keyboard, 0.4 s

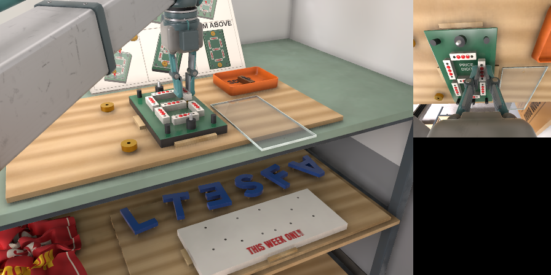R -50 289 735, 0 100 0, 91 0 42, 13. Base. Camera 347, -1 48 88, 100 1 0

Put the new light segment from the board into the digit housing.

> f8 x6
